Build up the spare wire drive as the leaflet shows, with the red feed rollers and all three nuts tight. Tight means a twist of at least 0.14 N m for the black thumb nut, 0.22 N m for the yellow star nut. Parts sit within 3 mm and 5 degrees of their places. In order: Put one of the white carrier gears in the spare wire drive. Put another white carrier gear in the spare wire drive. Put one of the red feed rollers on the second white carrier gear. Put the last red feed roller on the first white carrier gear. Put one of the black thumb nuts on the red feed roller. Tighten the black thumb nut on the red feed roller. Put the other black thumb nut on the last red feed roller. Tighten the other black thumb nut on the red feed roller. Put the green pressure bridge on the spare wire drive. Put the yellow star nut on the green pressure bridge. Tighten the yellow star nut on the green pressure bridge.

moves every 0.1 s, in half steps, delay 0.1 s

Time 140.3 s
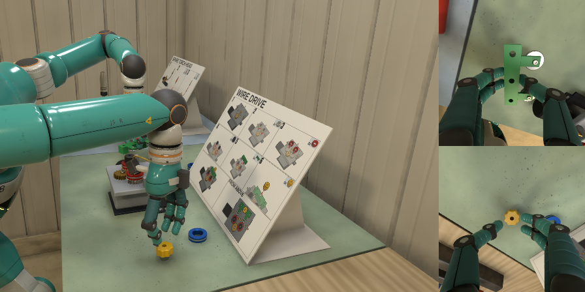C520 R478595402499600500540501592029t500477645i512523646m488523647e419539358 L439592521500600500567500426019t500518645i512482646m488482647e403526588

L548448401500604500500
L549452399500604500500
R500500500 L548458397499604502500
L549464395499604502500e573494405
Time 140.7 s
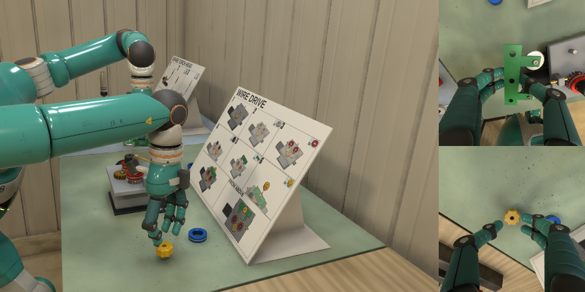C520 R478594403499600500540501592029t500477645i512523646m488523647e419539358 L450581499500600500495500400019t500518645i512482646m488482647e424523571

L550470393498604499500e563496402
L550476398498600499500e555504400
L545486408498590499500e544510410
L536498424498574499500e531512426
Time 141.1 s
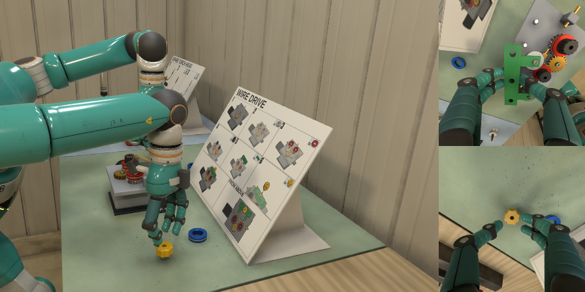C520 R478594403499600500540501592029t500477645i512523646m488523647e419539358 L461575476499600500427500432019t500518645i512482646m488482647e438523549

L525504447498552499500e520512447
L515506470500532500500e510508471
Le504504488
L501500498
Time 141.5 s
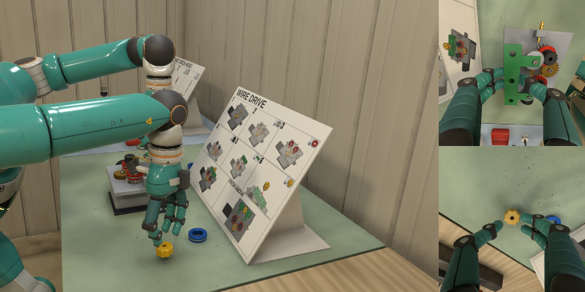C520 R478594403499600500540501592029t500477645i512523646m488523647e419539358 L466576466499600500408500461019t500518645i512482646m488482647e443525536

L500500500498500499500
L500496500
hold
hold
